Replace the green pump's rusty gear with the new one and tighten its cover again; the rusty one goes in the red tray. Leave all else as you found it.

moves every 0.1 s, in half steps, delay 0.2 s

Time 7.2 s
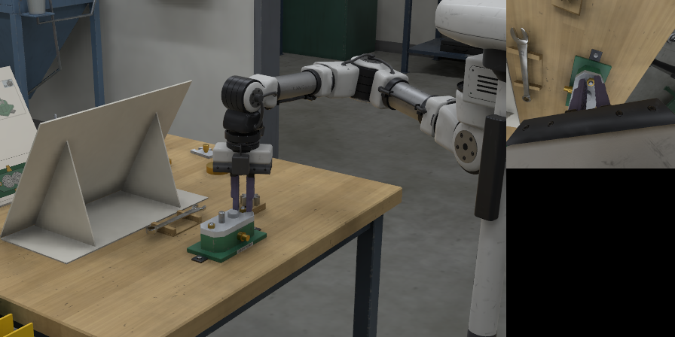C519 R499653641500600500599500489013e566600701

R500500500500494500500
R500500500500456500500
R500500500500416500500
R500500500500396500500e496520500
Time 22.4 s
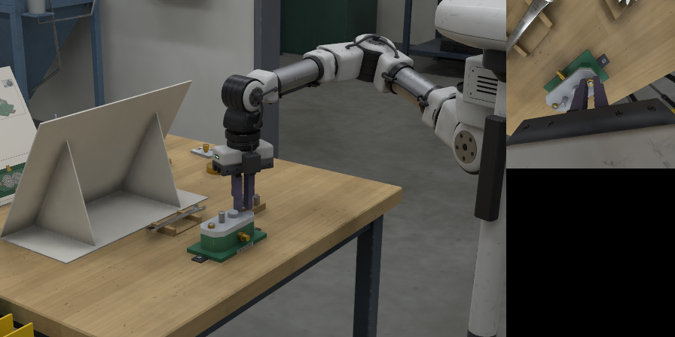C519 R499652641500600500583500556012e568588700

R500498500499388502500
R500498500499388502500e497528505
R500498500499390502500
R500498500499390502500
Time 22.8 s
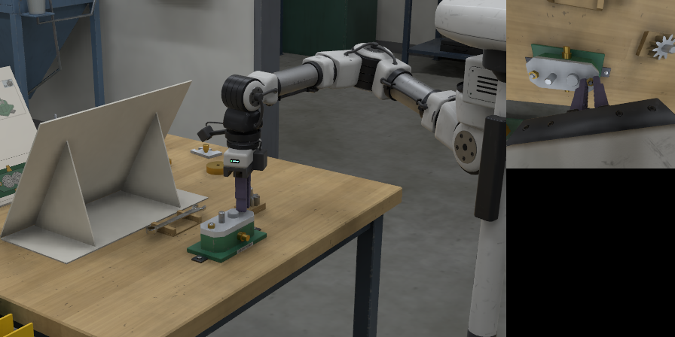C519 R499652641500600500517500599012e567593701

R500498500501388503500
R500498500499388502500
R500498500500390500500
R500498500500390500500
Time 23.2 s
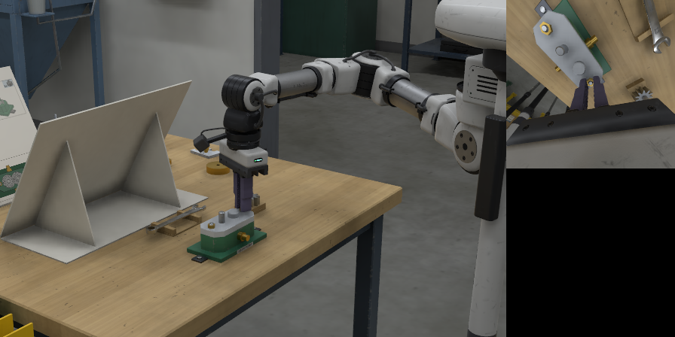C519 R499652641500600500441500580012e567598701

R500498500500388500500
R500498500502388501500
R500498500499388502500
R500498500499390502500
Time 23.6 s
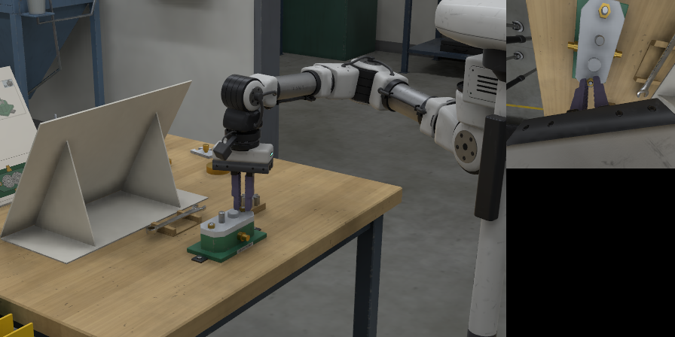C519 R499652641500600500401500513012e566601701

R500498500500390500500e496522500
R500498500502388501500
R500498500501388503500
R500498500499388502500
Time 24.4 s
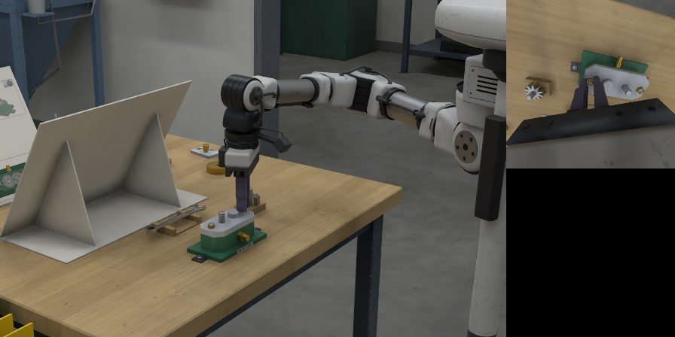C519 R499652641501600500491500400012e565607701

hold
hold
R500498500500500500500
hold
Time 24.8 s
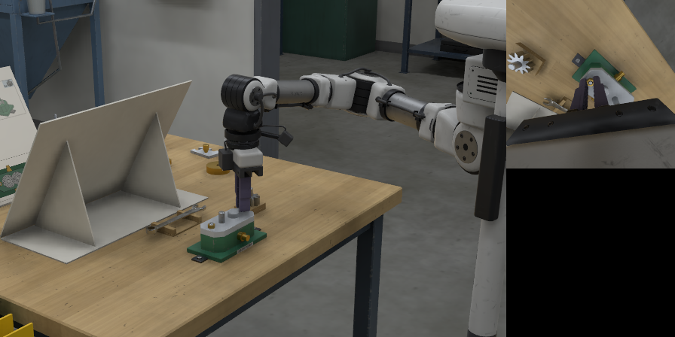C519 R499652641501600500530500405012e565608701

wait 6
R500496500500500500510
R500496500500500500507
hold
hold
R500502500500524500500
R500502500500568500500
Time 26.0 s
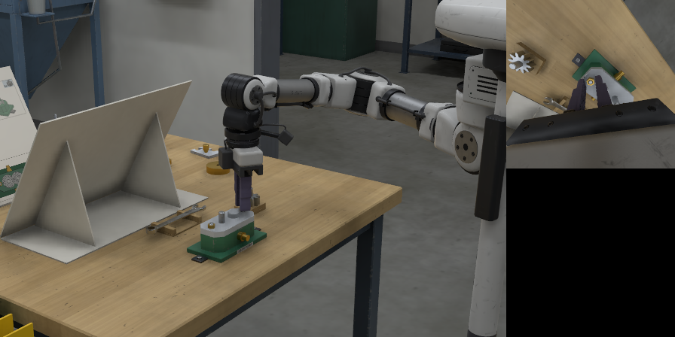C519 R499651641500600500530500405019e565608701

R502500501500598500500
R502500501500610500500e503494502
R500500500500612500500
R498500499498612499500
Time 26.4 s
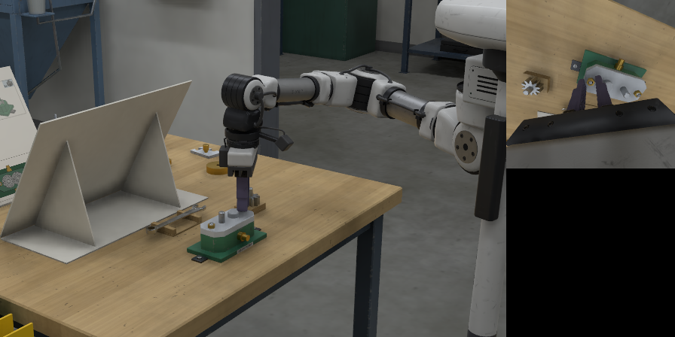C519 R500652641500600500480500402019e565606701

R498500499498610499500
R500500500500610500500
R502500501500610500500
R497500501500612500500e501490498
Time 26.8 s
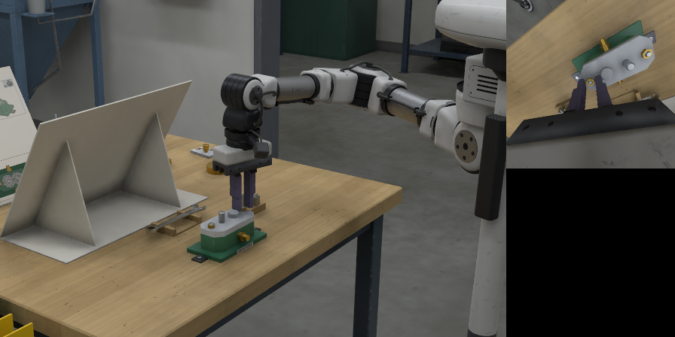C519 R500652641501600500416500446018e565604701

R498500499500612500500
R501500498500612500500
R503498499500610500500
R500500500500610500500e503490502
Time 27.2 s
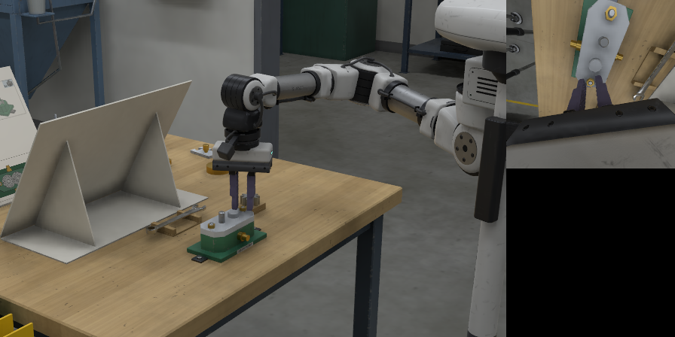C519 R499652641500600500403500524019e566602701

R499500502500612500500
R500500500500612500500
R500500500500610500500
R500500500498610499500
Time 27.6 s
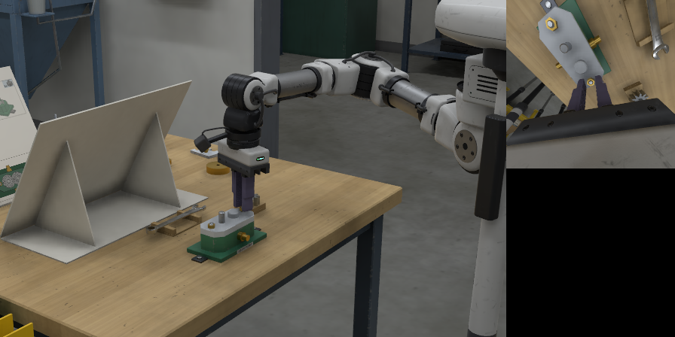C519 R499652641500600500450500587019e566599701

R500500500498612499500
R500500500500612500500
R497500501500612500500
R497500501500612500500e501478494
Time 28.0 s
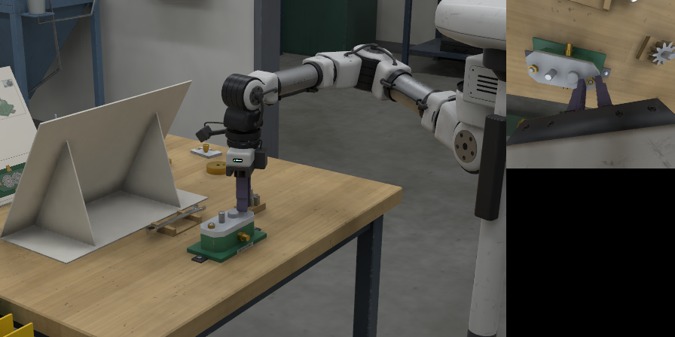C519 R500652641500600500528500596019e567594701

R500500500500610500500
R501500498500610500500
R499500502500612500500
R497500501500612500500e502476492
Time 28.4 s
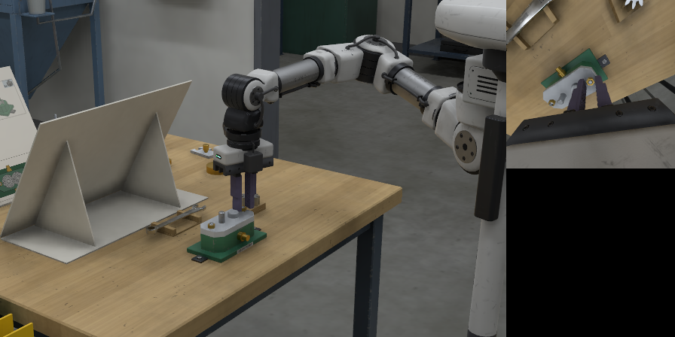C519 R500652641500600500588500547018e568589700

R500500500500588500500
R500500500500544500500
hold
hold
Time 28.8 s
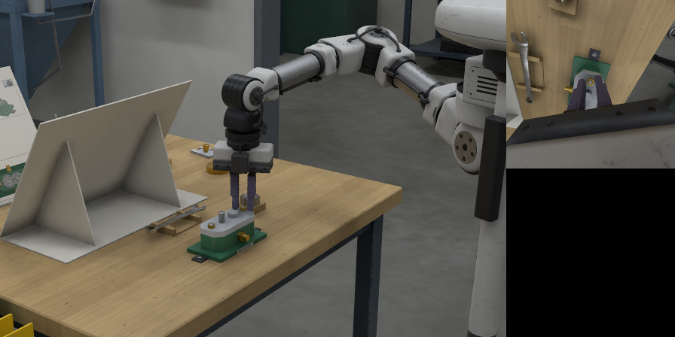C519 R499652641500600500598500480019e569584698

R500500500500500500481
hold
hold
hold
hold
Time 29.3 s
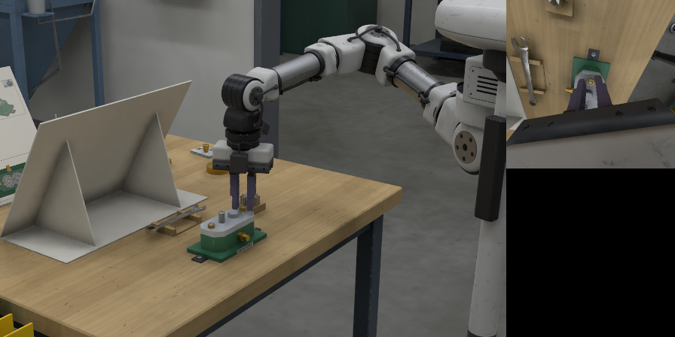C519 R499652641500600500598500478014e569583698

hold
R500500500500476500500
R500498500500432500500
R500498500500400500500
R500498500500390500500
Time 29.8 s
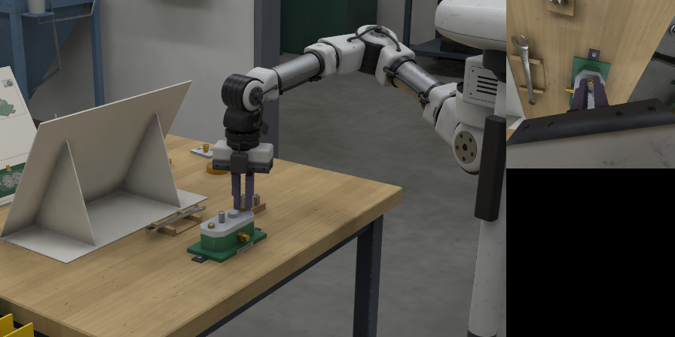C519 R499652641500600501599500484012e569584698

R500498500500390500500
R500498500500390500500
R500498500499390502500
R500498500499388502500
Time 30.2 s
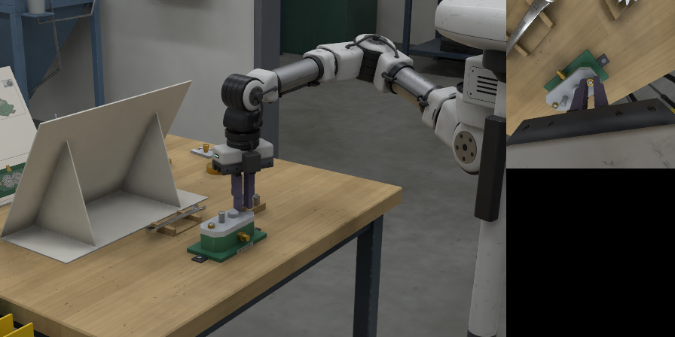C519 R499652641500600500583500556012e568589700

R500498500500388500500
R500498500500390500500
R500498500499390502500
R500498500499388502500
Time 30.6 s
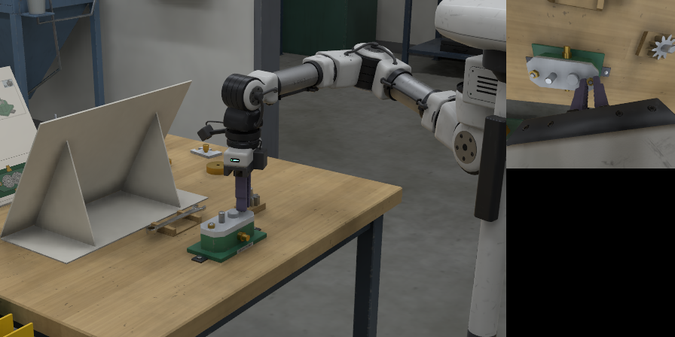C519 R499652641500600500517500599012e567594701

R500498500499388502500
R500498500499388502500e496524502
R500498500501390503500
R501498498501390503500
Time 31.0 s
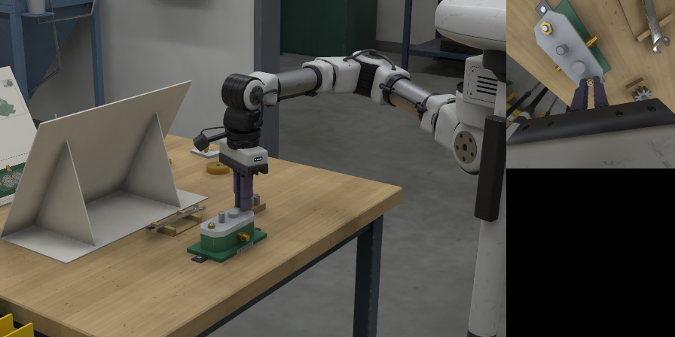C519 R499652641500600500441500581012e567598701

R501498498500388500500
R501498498500388500500
R501498498500388500500
R501498498502390501500
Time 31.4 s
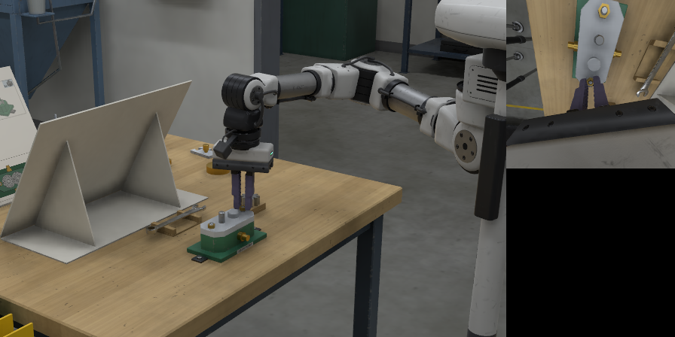C519 R499652641500600500401500513012e566602702

R501498498500390500500
R501498498500388500500e499518502
R501498498500388500500
R501498498500388500500
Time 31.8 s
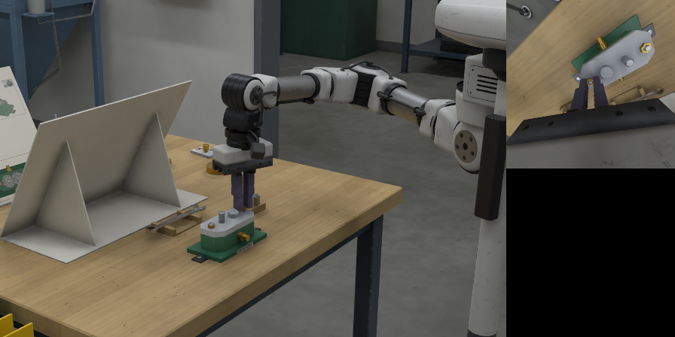C519 R499652641500600500422500438012e565604701

R501498498500388500500
R500498500500390500500
R502498501500414500500
R502498501500456500500
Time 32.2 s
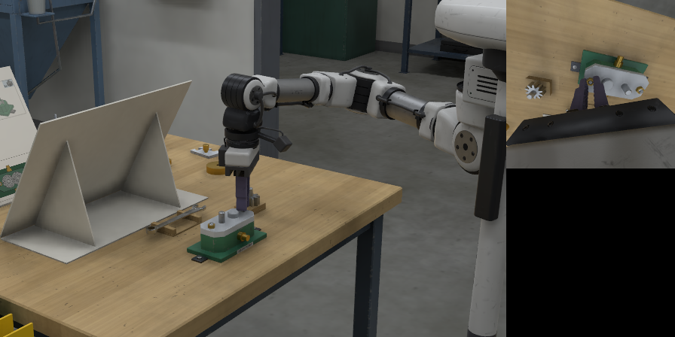C519 R499652641500600500491500400012e565607701

hold
hold
R500498500500500500510
R500498500500500500507
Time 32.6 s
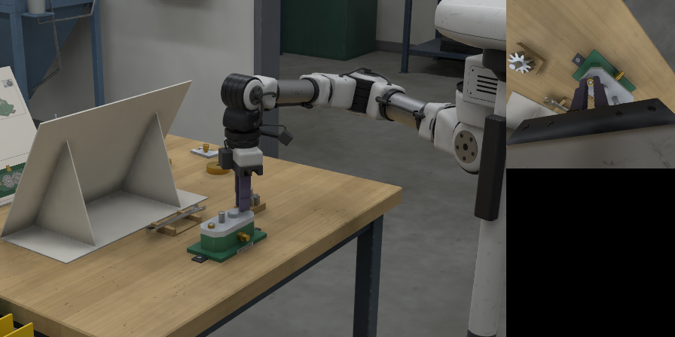C519 R499652641500600500530500405012e565608701

hold
hold
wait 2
R500502500500508500500
R501500498500544500500e504472500
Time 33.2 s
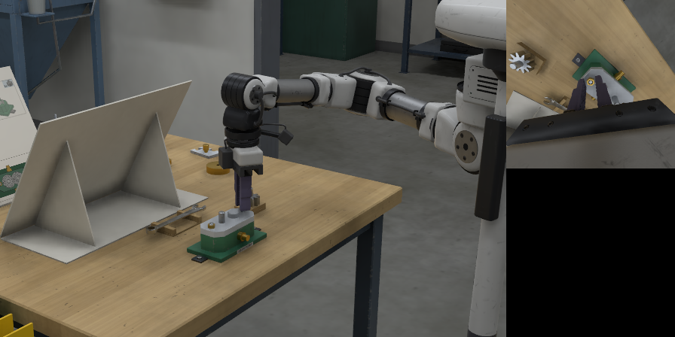C519 R499651641500600500530500405019e565608701

R501500498500586500500e511458504
R502500501500606500500
R500500500498610499500
R497500501498612499500
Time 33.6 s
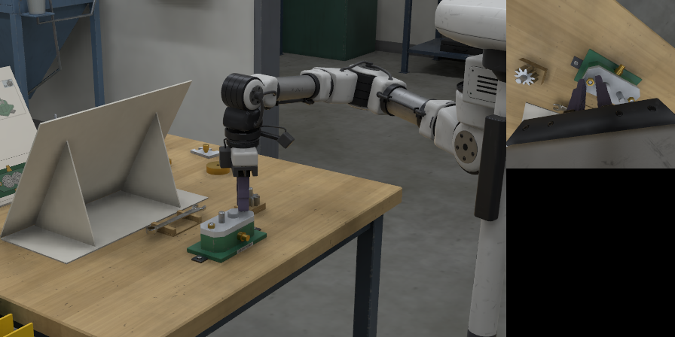C519 R499651641500600500500500400019e565603701

R497500501500612500500
R500500500500612500500
R502500501500610500500
R500500500500610500500
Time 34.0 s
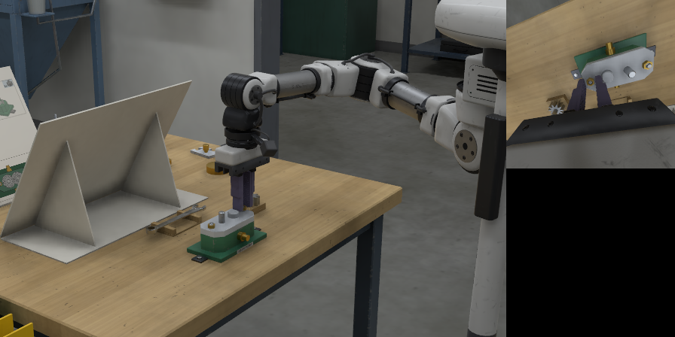C519 R499651641500600500428500431019e566599701

R498500499500612500500
R500500500500612500500
R500500500500612500500
R500500500500610500500e501494498
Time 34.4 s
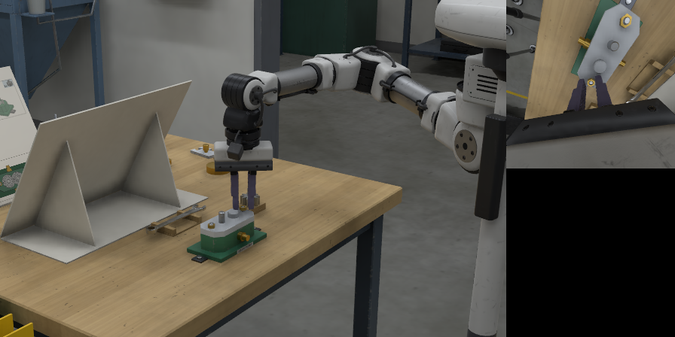C519 R499652641500600500400500504019e567595701

R500500500500610500500e502502501
R500500500500612500500
R500498500500612500500
R500500500500610500500
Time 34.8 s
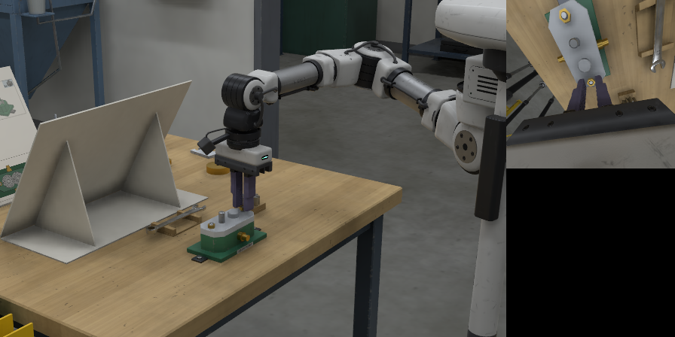C519 R499652641500600500434500575019e567592700

R500500500500610500500
R500500500500612500500
R500500500500612500500
R497500501499612502500e504478493
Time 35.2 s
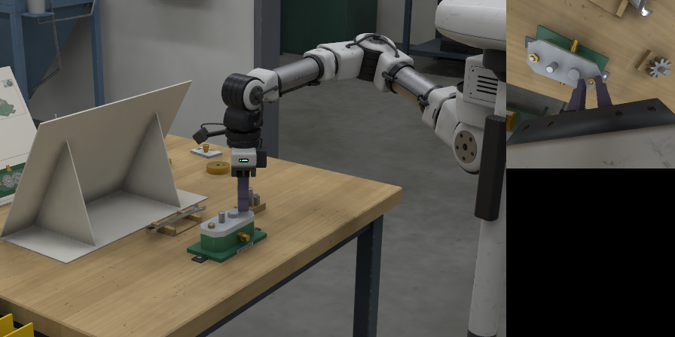C519 R500652641500600500508500600019e568587699

R497500501498610499500e501492498
R500498500500610500500e498510503
R500500500500612500500e496512502
R497500501500612500500
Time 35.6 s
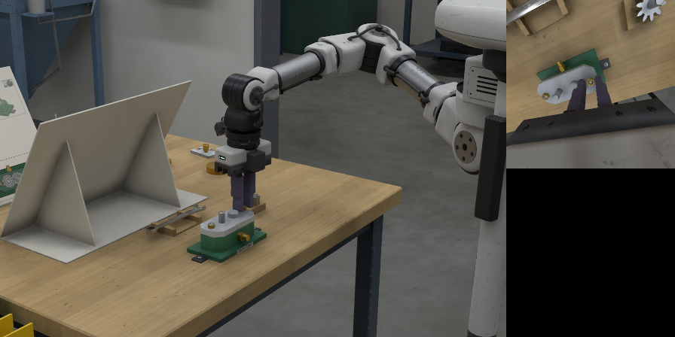C519 R499652641500600500577500563019e569583698

R496502502500604500481
R500500500500566500500e502488497
R501500498500526500500
hold
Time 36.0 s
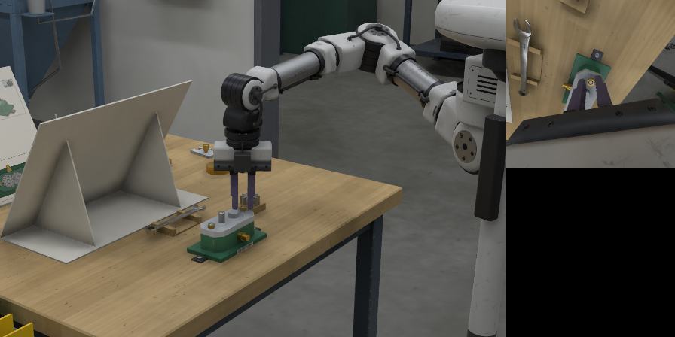C519 R499652641500600500599500490019e569582698

hold
hold
R500500500500492500500
R500500500500456500500
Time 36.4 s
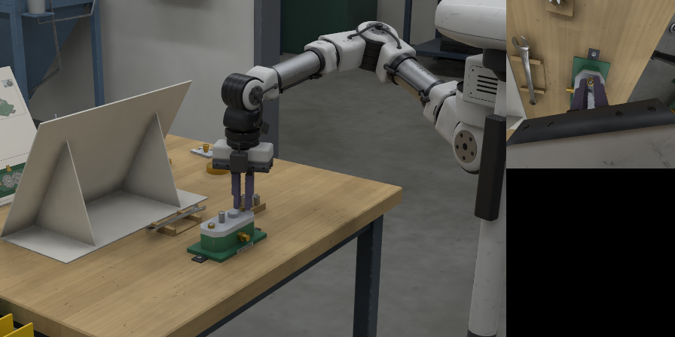C519 R499651641500600500598500478012e569582698

R500500500500416500500
R500500500500394500500
R500500500500390500500
R500500500500390500500
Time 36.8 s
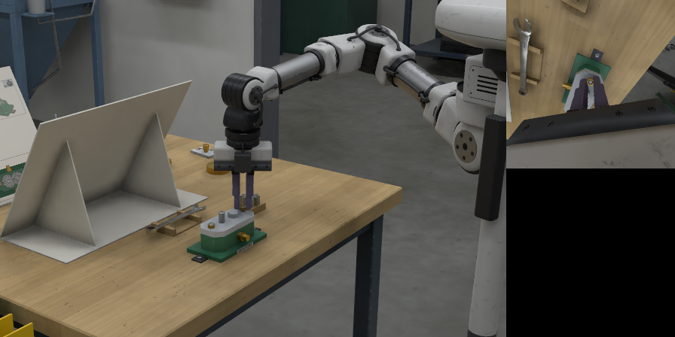C519 R499651641500600500600500509012e568584698

R500500500499390502500
R500500500499390502500
R500500500499390502500
R500500500499390502500
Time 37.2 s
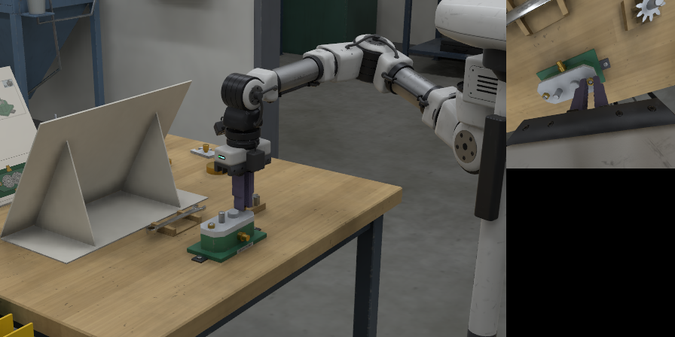C519 R499651641500600500563500577012e568589700

R500500500499390502500
R500500500499390502500
R498500499499390502500e495524501
R498500499500390500500
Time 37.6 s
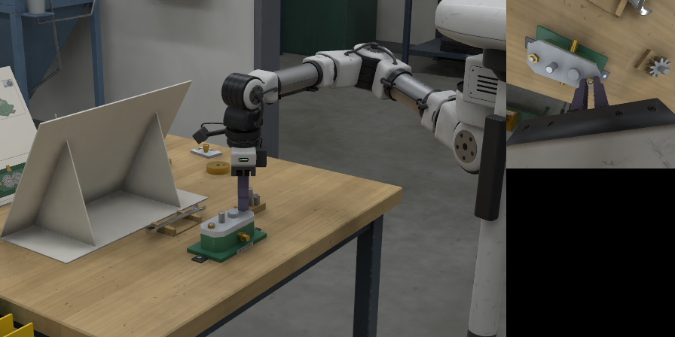C519 R500651641500600500489500599012e567594701

R498500499499390502500
R500500500499390502500
R501500498499392502500
R501500498500392500500
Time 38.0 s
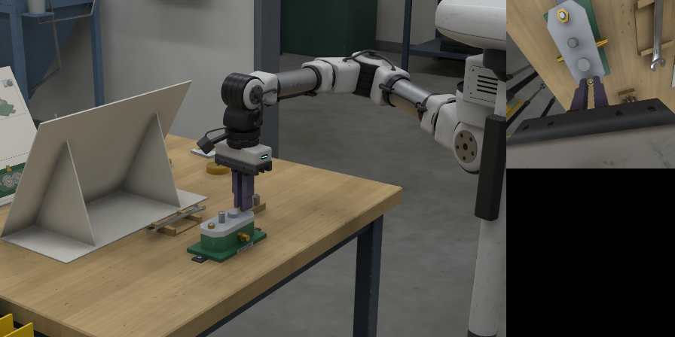C519 R499651641500600500421500561012e567598701

R501500498500390500500
R501500498499388502500
R501500498499390502500e497522501
R501500498500390500500
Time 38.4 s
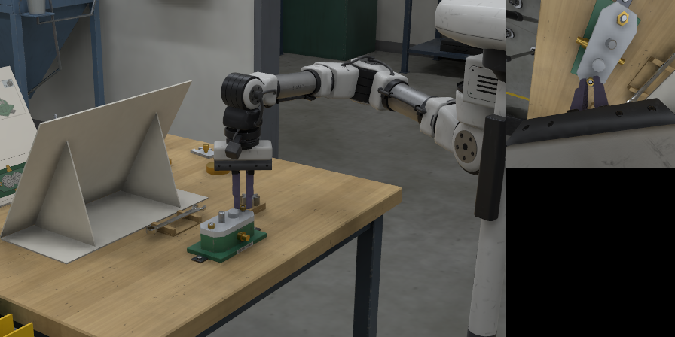C519 R499651641500600500401500487012e566601701

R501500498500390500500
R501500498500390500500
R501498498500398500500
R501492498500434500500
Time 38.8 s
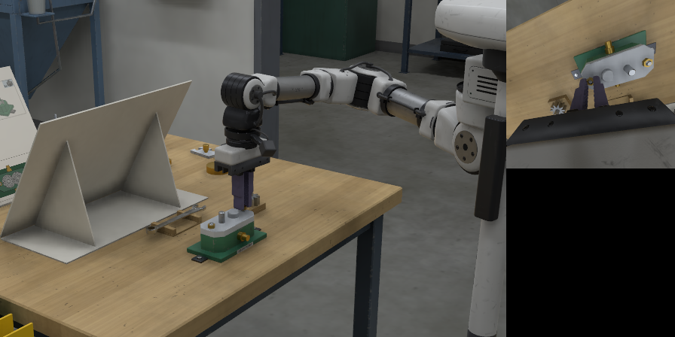C519 R499651641500600500440500420012e565605701

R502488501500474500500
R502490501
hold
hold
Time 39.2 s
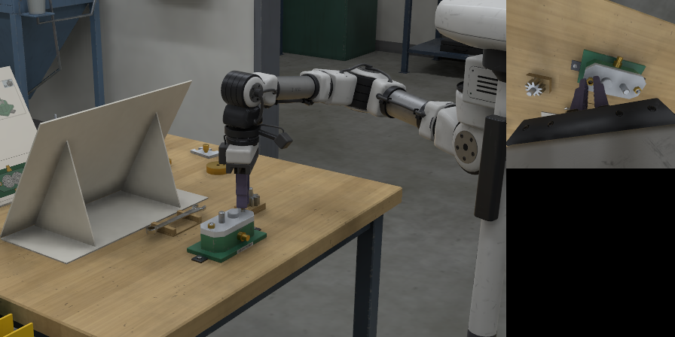C519 R499650641500600500485500401012e565606701

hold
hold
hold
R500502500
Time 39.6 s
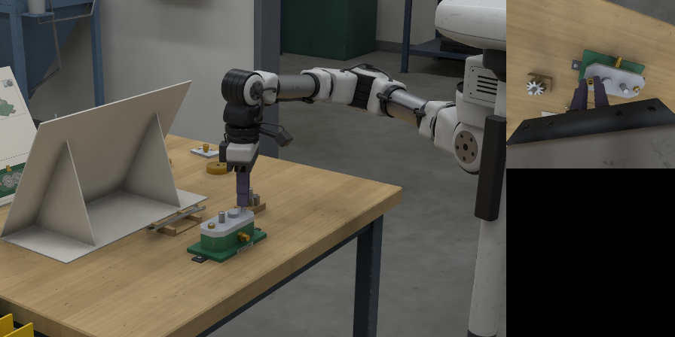C519 R500649641500600500485500401013e565605701

hold
hold
hold
R510484503500532500500e515468507
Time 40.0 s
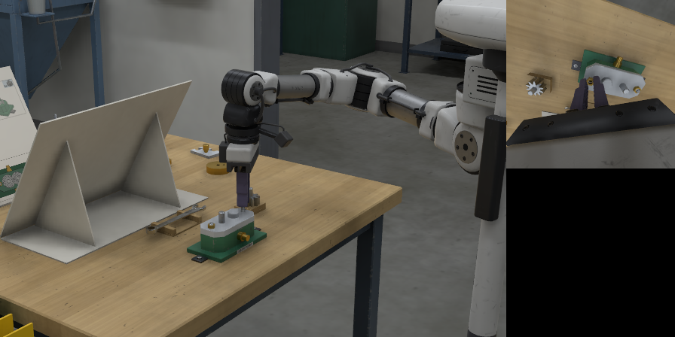C519 R500650641500600500485500401012e565605701

R524472507500564500500e529444510
R543476514500586500500
R560494520500596500500
R565504523498602499500
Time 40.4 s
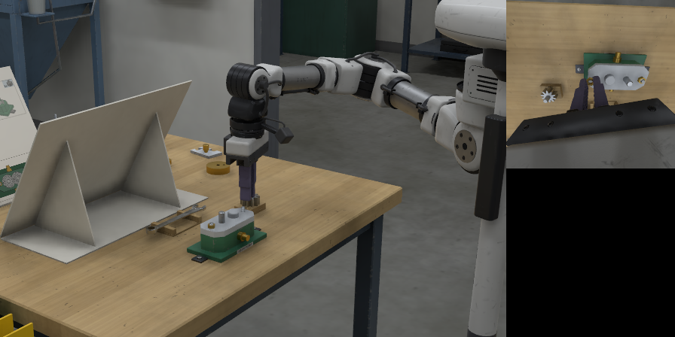C519 R503646642500600500456500410012e568599702

R565510520498604499500
R552522518498604499500
R538536514499604497500
R521552508499602497500
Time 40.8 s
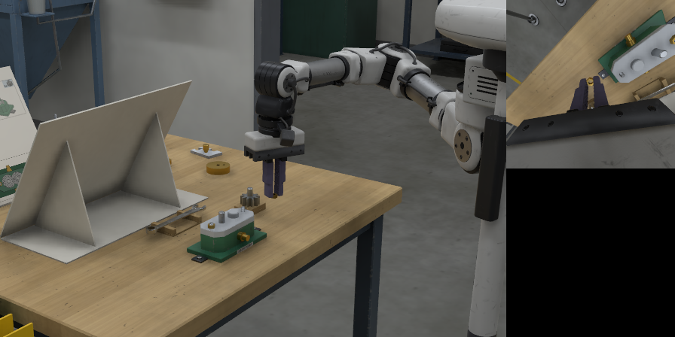C519 R516647646500600500407500463012e580595707

R508562502500600500500
R502562501500590500500
R500554500500574500500
R500540500500544500500
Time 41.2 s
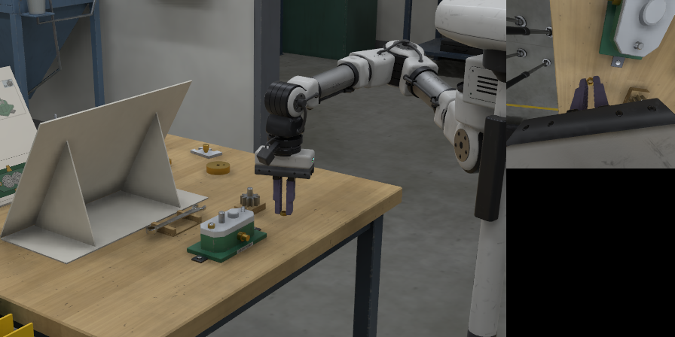C519 R520658648500600500406500534012e586593709

R500526500500518500500
R500512500
hold
hold
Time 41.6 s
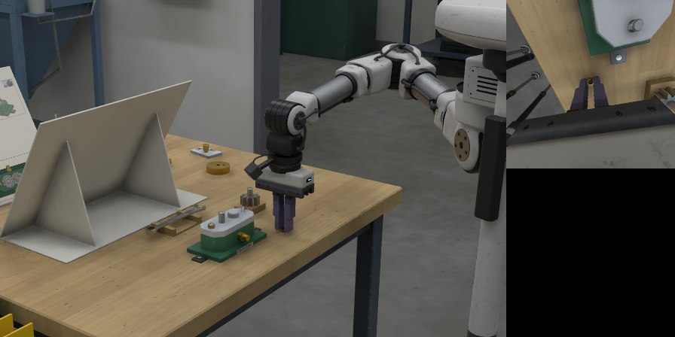C519 R520666648500600500419501559012e585595709

R500504500500500500510
hold
hold
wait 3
R500482500500510500500
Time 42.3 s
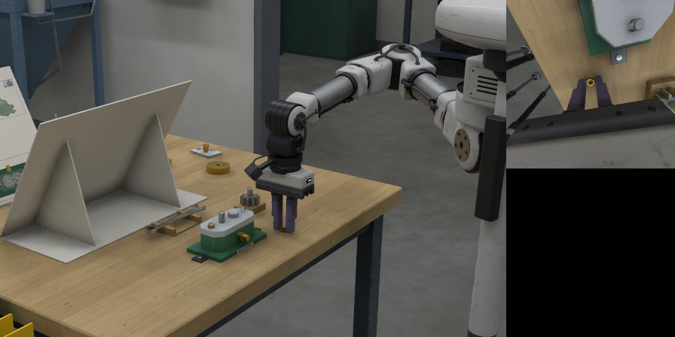C519 R520666648500600500419500559022e585595709

R500456500500530500500
R500432500500554500500
R500420500500578500500e512450491
R493424496500592500500
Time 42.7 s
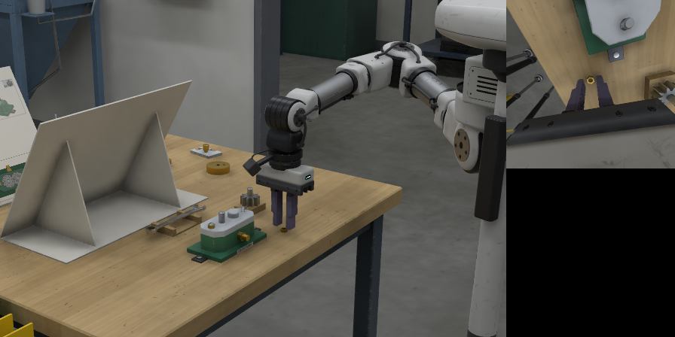C519 R520662648500600500425500566022e586593709

R483438485500598500500e486468485
R467458473501598498497e460482478
R451478461498598499500e439496473
R439490454500598500500e426504467
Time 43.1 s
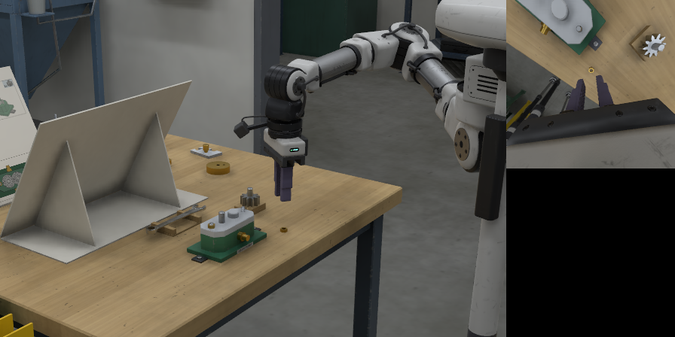C519 R519647647499600500478500598022e586583706

R435496449500600500500e424496459
R433498448500600500500e424506459
R433496448500598500500e426508456
R433498448500598500500e433494448
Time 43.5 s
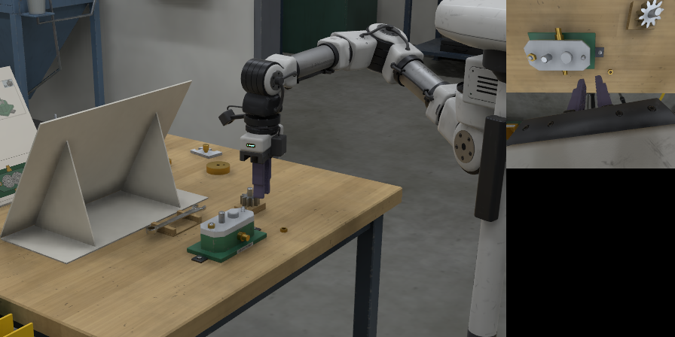C519 R507644638500600500547500588019e572583700

R433496448500598500500e437494446
R438500451499594502500e442512453
R449508460499588502500e452514459
R464516474500566500500
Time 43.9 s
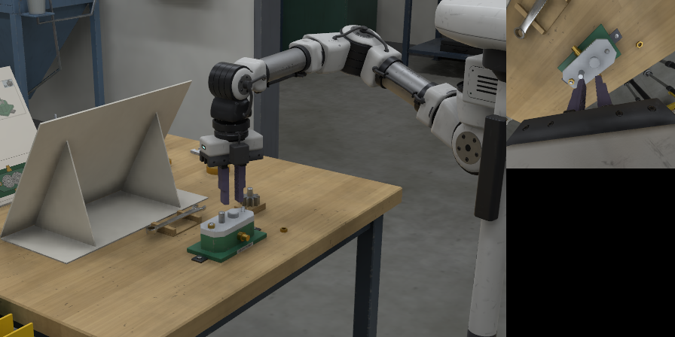C519 R492643627501600500593499536019e557583689

R484518488500534500500
R498516496
hold
R500502500500500500500
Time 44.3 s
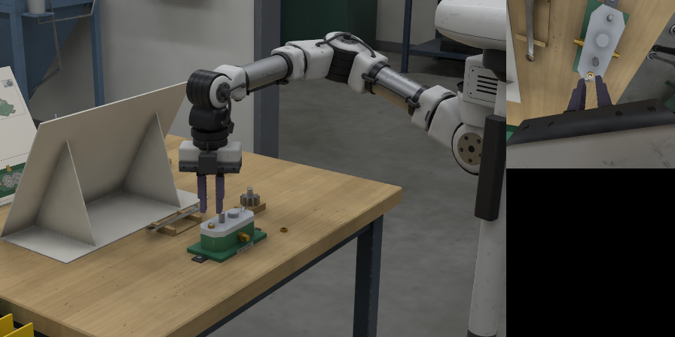C519 R485646621501600500599499489019e550585683

hold
hold
R499512502
R499524502
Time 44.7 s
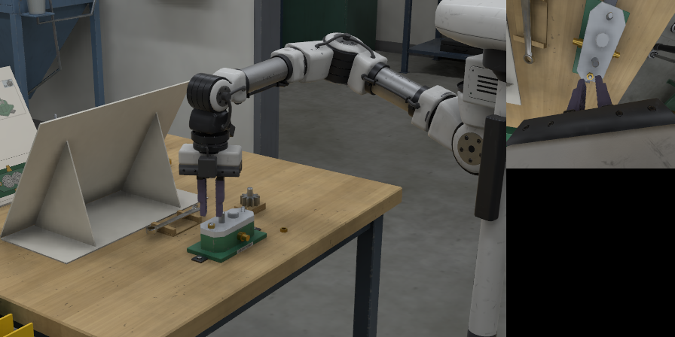C519 R485647621500600500599500489019e550585683

R500530500
R498526499
R500516500
hold
